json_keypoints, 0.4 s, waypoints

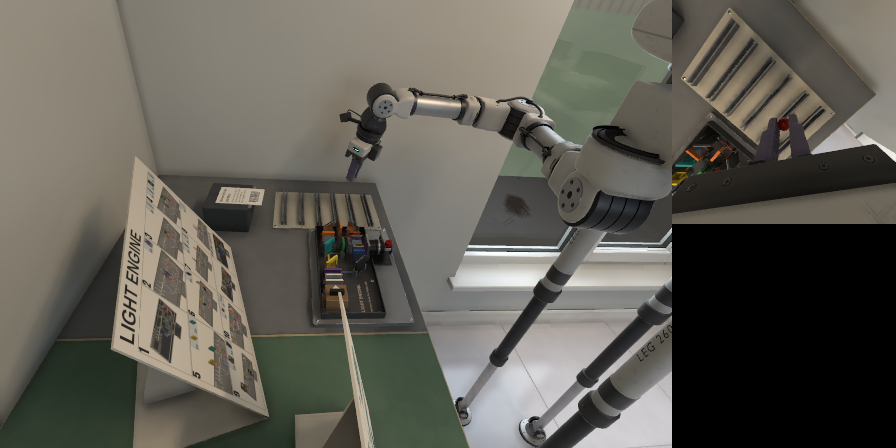R 688 -293 916, 21 -7 -98, -32 -95 0, 15. Base. Camera 636 575 1389, 8 -80 -60, -98 -17 10
{"arm": {"points": [663.7, -284.1, 1032.9, 694.0, -276.4, 915.8, 682.8, -309.1, 915.9]}, "base": [0.0, 0.0, 0.000]}

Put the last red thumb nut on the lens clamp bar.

{"arm": {"points": [618.6, -225.0, 1031.1, 636.8, -205.0, 913.8, 645.3, -223.5, 913.7]}}
